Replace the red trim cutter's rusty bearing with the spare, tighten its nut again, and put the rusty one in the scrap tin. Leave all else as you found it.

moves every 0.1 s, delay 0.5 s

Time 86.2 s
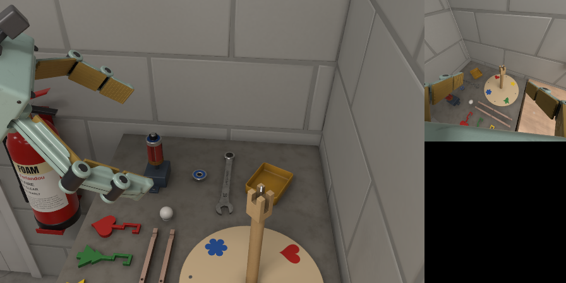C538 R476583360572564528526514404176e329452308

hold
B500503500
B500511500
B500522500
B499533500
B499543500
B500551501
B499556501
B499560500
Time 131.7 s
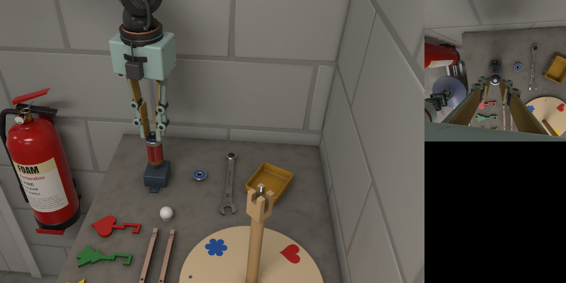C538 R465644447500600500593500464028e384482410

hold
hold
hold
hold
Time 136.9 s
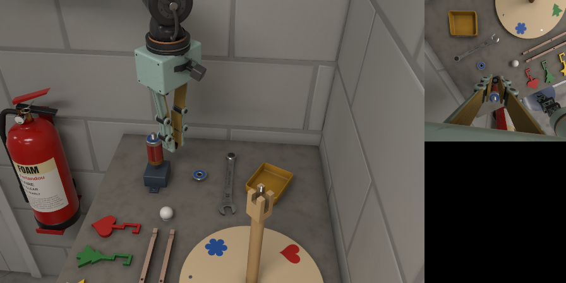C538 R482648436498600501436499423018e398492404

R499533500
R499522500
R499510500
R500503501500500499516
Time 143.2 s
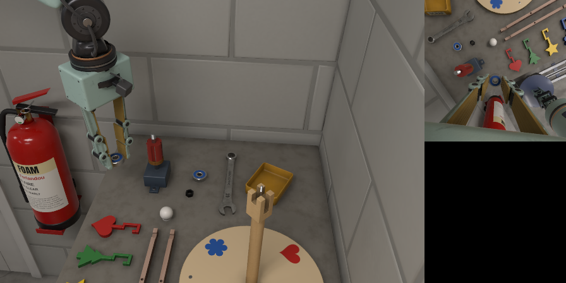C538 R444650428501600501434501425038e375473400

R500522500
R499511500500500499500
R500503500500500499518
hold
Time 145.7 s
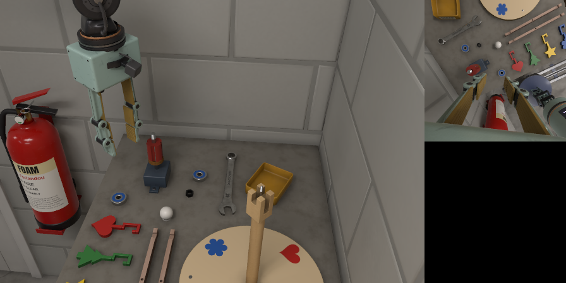C538 R452636436500600500435500424056e372472402

R506536506
R502541501
R500539500
R500530500
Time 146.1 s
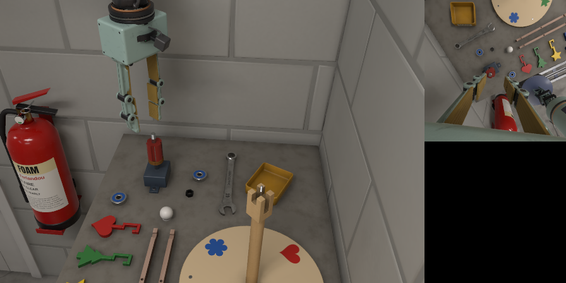C538 R463632445499600499435499424056e377476406

R500521500
R500510500
R500503500
hold
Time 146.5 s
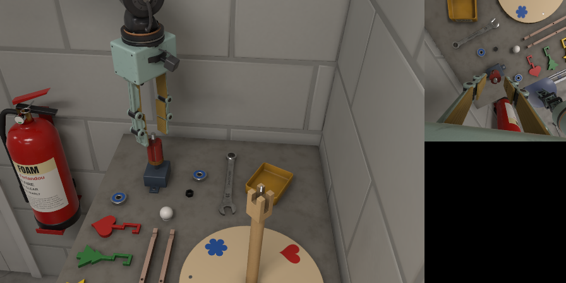C538 R465649447499600500435499424056e387484411

R500500500
hold
R500499500500500500460
R500500500500500500460
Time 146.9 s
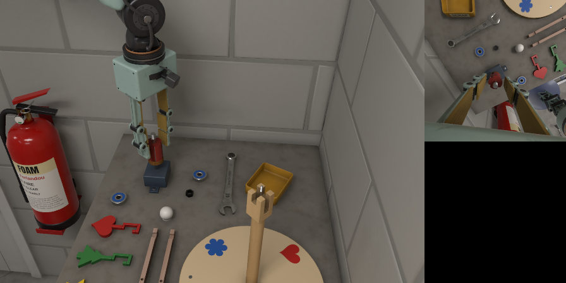C538 R465654448500600500435500424056e389487412

R500500500500500500460
R500500500500500500460
R500500500500500500490
R500500500500500500490
R500500500500500500490
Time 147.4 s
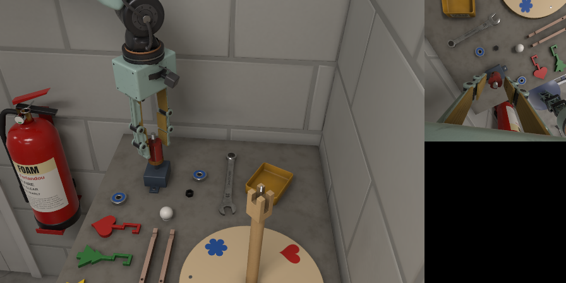C538 R465654448500600500435500424047e389487412

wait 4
R500488500
R500474500
R500463500
R500462500
R500461500
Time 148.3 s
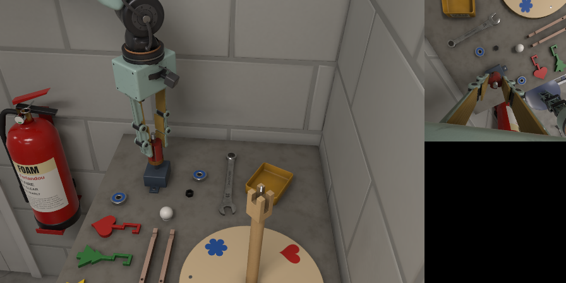C538 R465654447500600500435500424039e389487412

R498463500
R492475501
R482490503
R470504505
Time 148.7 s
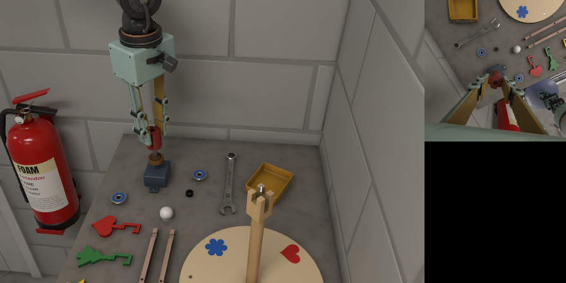C538 R465641447500600500435500424039e383481409

R461513507
R460524507
R465531506
R476537504
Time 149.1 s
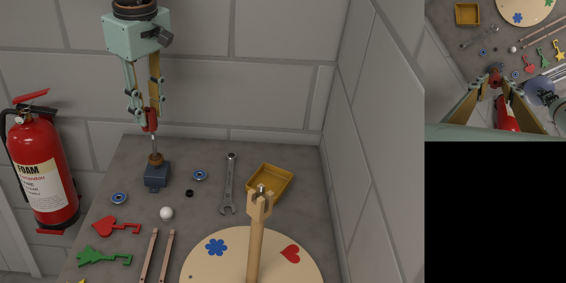C538 R461631448500600500435501424039e375475407

R485539502
R494540501
R498541500
R500540500
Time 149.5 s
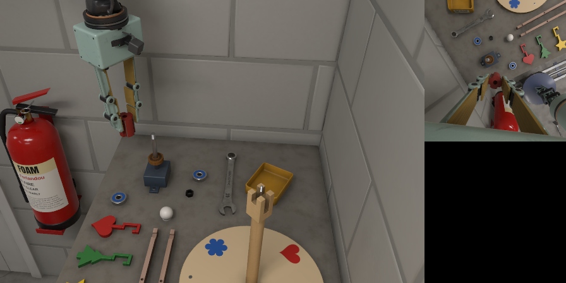C538 R445640451502600500435501424039e370473410

R499538500
R499531500
R500521500
R500509500
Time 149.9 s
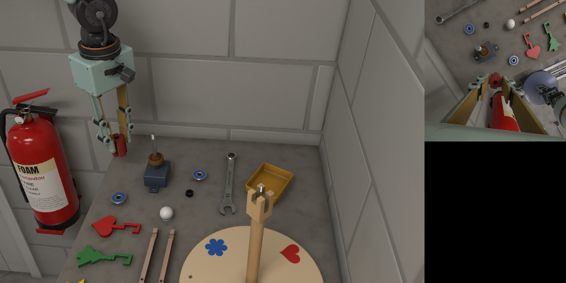C538 R441659451500600500435500424039e379480416

R500503500500500500517
R500500500
hold
hold
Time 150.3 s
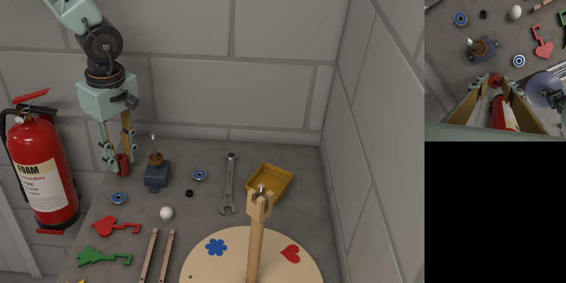C538 R441673451500600500435500424039e386488421

hold
hold
hold
hold
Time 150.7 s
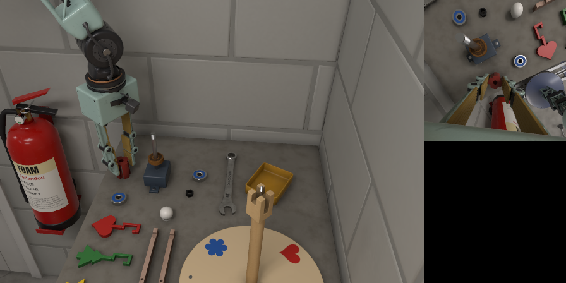C538 R441673451500600500435500424054e387489421

R500488500
R500475500
R500462499
R502455500
R508452499500502500500
R516454497500504501500
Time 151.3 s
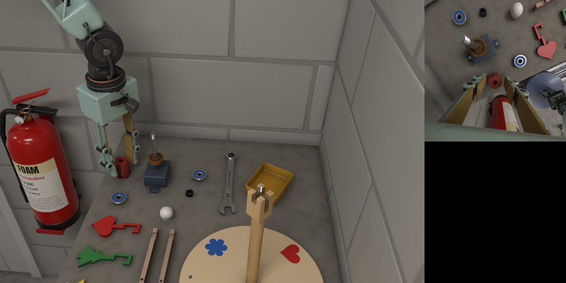C538 R441672451500600500435500424056e386488420

R528461495499505501500
R535466494499507501500
R537472494500508501500
R535478494500507500500
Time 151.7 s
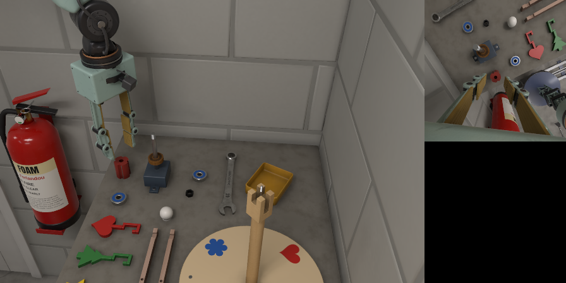C538 R442653451501600501434501425056e376478414

R529491495500505499500
R520505497500504499500
R511523498
R505535499499501499500
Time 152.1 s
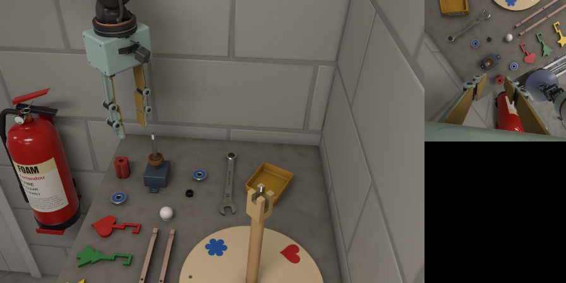C538 R456637449500600500427500432056e376476409

R501541500
R500543500
R500541499
R500539500
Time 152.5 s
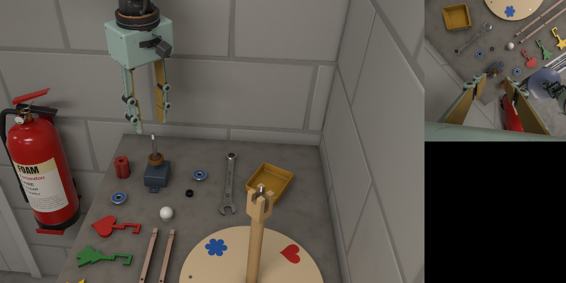C538 R465638448499600501423500436056e382480409

R500530500
R500521500
R499510499
R500503500
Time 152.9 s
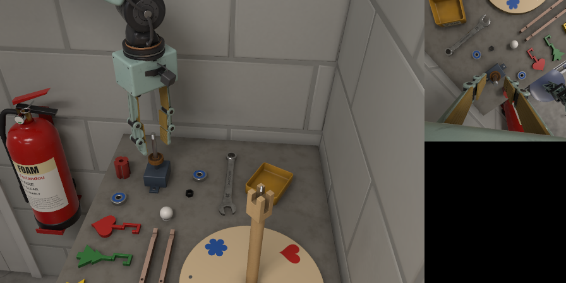C538 R465657447499600499423499436056e390488413

hold
R500499500500500500460
R500500500500500500460
R500500500500500500460
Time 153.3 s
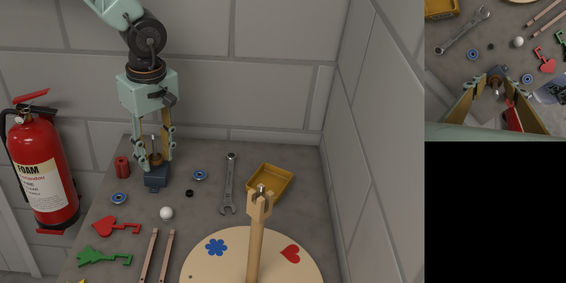C538 R465667447500600500423500436056e395493415

R500500500
R500500500500500500460
R500500500500500500490
R500500500500500500490
R500500500500500500490
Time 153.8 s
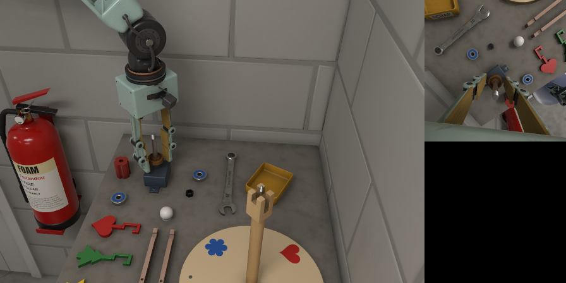C538 R465667448500600500423500436053e395493415

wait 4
R500492500
R500485500
R500478500
R500474500
R500468500
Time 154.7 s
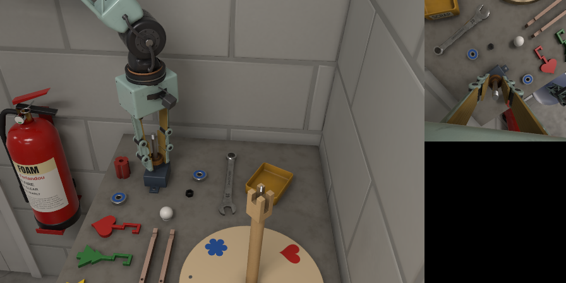C538 R465667447500600500423500436037e395493415

R500468500
R500472500
R501477500
R500476500
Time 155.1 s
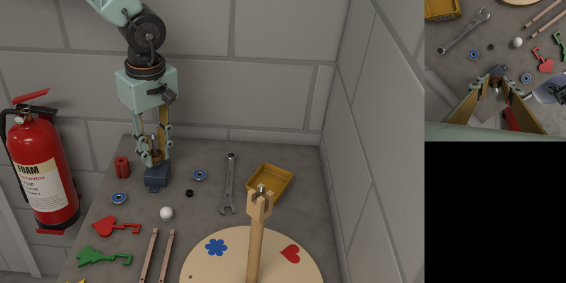C538 R465662447500600500423500436037e392490414

R500475500
R500476500
R500475500
R500472500
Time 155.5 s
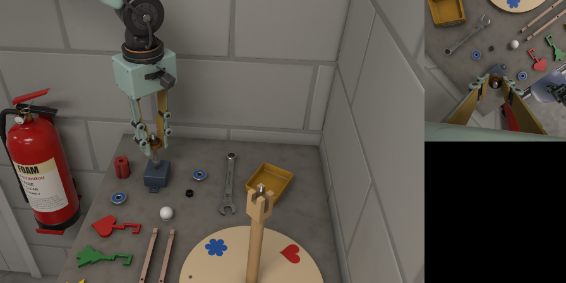C538 R465653447500600500423500436037e389486412

R502471499
R510489499499499499500
R520501498498498498500
R532508497496498496500
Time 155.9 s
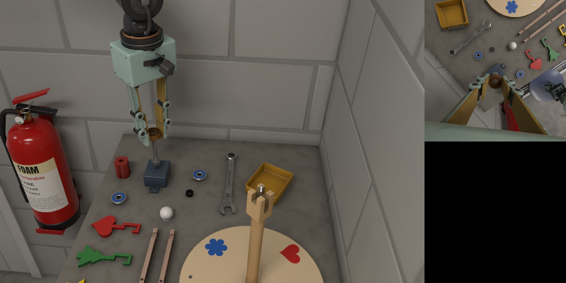C538 R465644448500600500423500436037e384482410

R542510495495498494500
R549515496494497493500
R551516495493496492500
R551515496493496491500
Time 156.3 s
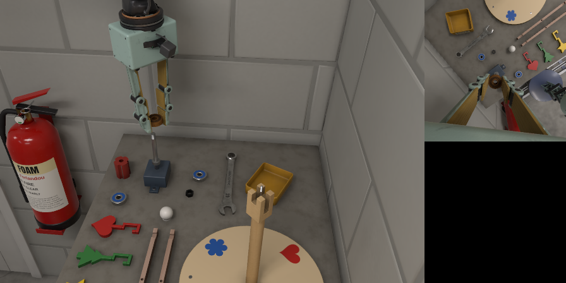C538 R470637447502600499424501435037e383481409

R550516496494497491500
R550516496494497491500
R551516495493496491500
R551515495493496491500
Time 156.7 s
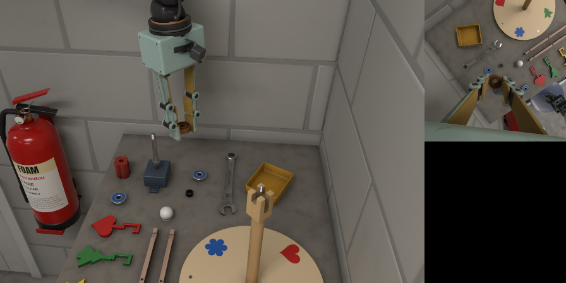C538 R490642445508599491427500432037e394491413

R550517495493496491500
R547519496494496491500
R543523497494497491500
R533528497495497493500
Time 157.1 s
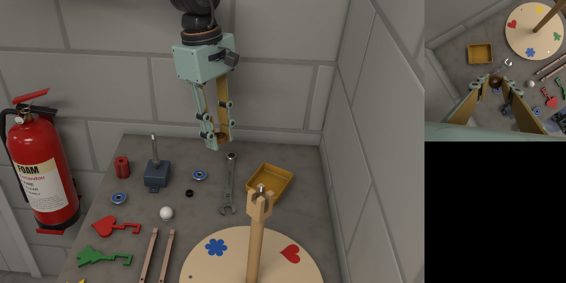C538 R512648443518597483430500429037e405504417

R523532498496498494500
R512528499
R504522501
R500511501
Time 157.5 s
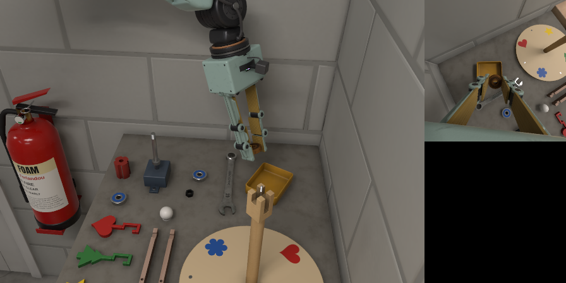C538 R530654441526594476433500426037e413515420

R499505500
R499501500
hold
R500502500
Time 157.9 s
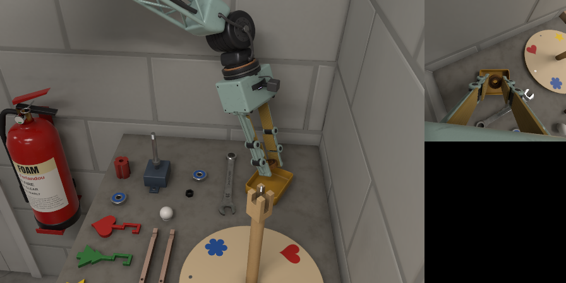C538 R539666441531591472434500425037e419527423

R500510499500499500500
R501519498
R501522498
R500518500500500500510
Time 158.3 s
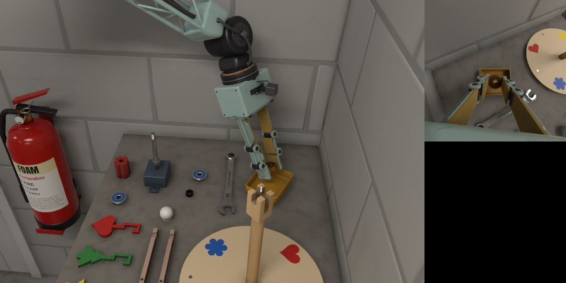C538 R538668441532591472434500424037e420528424

R499509500500500500509
R500504500
hold
hold
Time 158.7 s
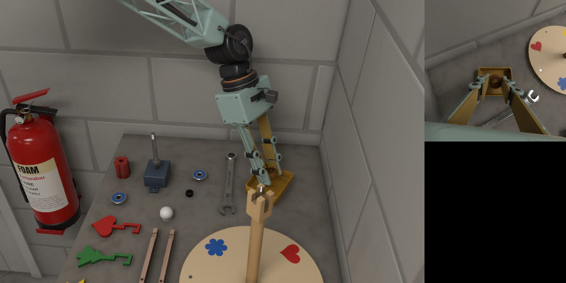C538 R539675440532591472435500424037e422532424

hold
hold
R500489500
R499477500500500500509
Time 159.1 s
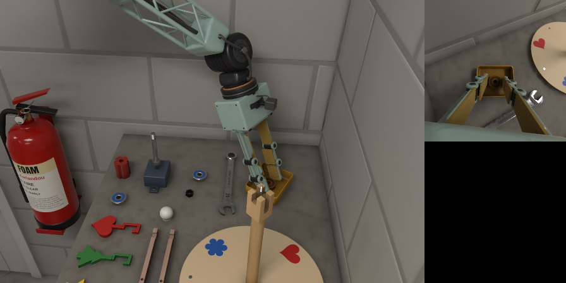C538 R538677440532591472435500424046e423533425

R497469501501500501500
R494471501
R483481503503502503500
R470491506506503505500
R461500507507504507500
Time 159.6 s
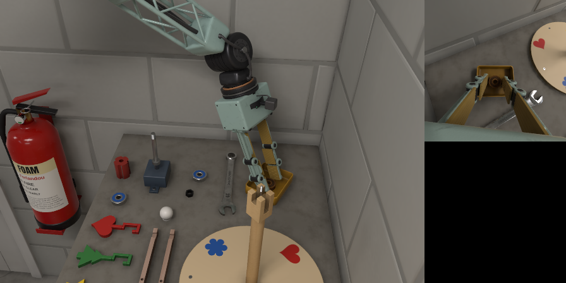C538 R539674440532591472435500424046e421530424

R454502508508504509500
R451503510509505510500
R451503509509505510500
R452505509509505510500
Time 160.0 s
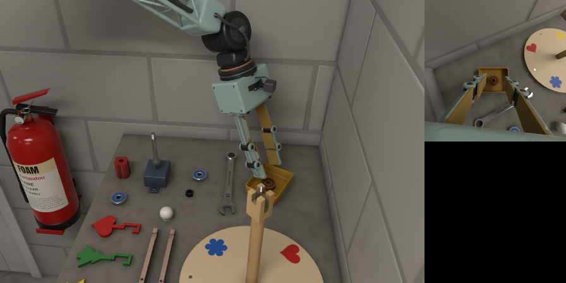C538 R533664441530592475434501425055e416521422

R455506508509505511500
R464510507508504511500
R475516505507503510500
R486519503506503508500
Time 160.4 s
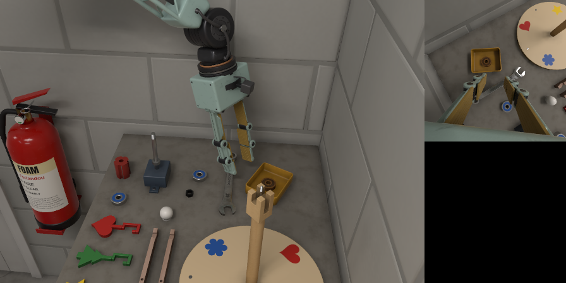C538 R513665445519597485429503429055e410511419

R493517500504503506500
R498510500503501504500
hold
hold
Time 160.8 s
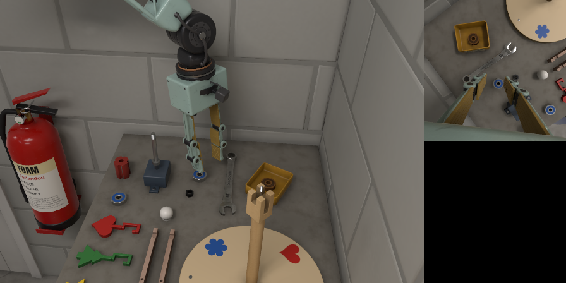C538 R496668448507600495425502434055e408508417

hold
R499508499
R499514499
R500516500
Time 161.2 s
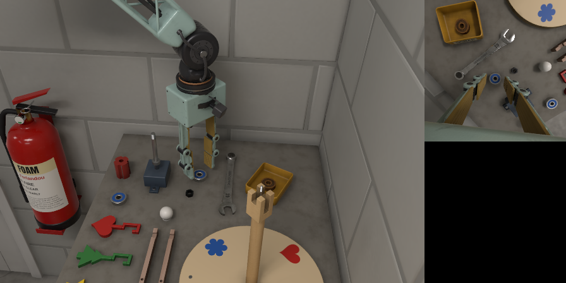C538 R494674449500600500423500436055e411511415

R500511501
R500505500
R500502500
hold
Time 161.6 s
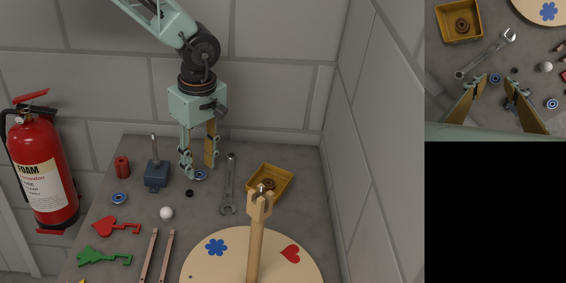C538 R493674448500600500423500436055e412511415

R500500500500500500460
R500500500500500500460
R500500500500500500460
R500500500500500500460
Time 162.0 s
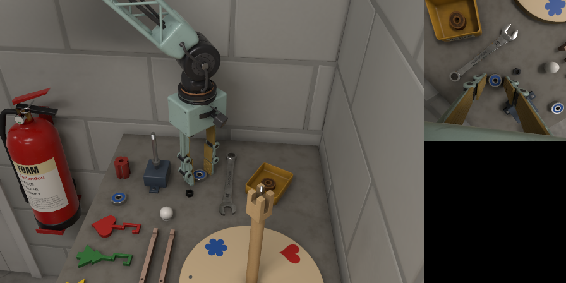C538 R493680449500600500423500436055e414514416

R500500500500500500461
hold
hold
hold
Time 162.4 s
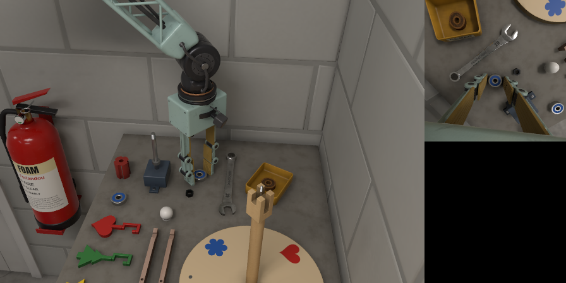C538 R493680449500600500423500436039e414514416

R500488500
R500474500
R500459500
R500452500
R498448500
R495448500
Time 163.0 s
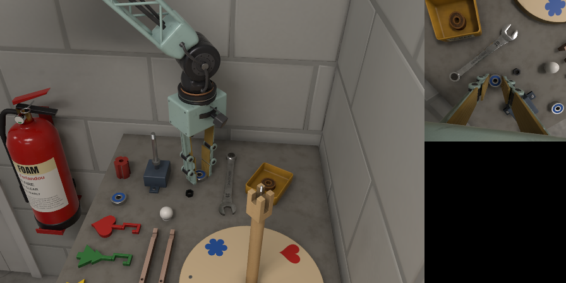C538 R493680449500600500423500436038e414514416

R487451500
R477456499
R464467499
R455480499
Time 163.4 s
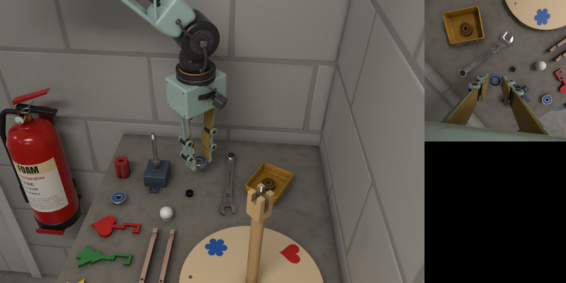C538 R493664448501600501423501436038e408505414

R454490499
R460496498
R472504499
R485509500
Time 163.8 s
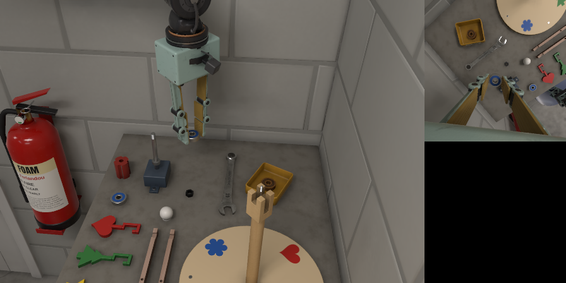C538 R488643448501600501423501436038e396492410

R495508500
hold
hold
R500501500
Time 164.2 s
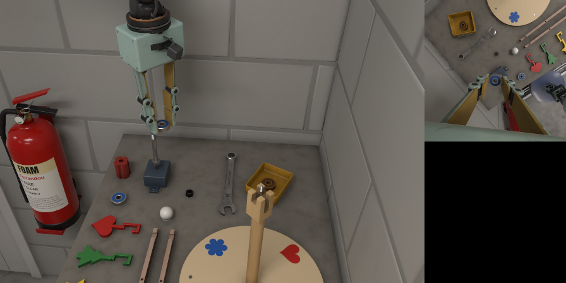C538 R468637448502600501423502436038e381480408

R500503500
R500504500
R500505500
R499506500
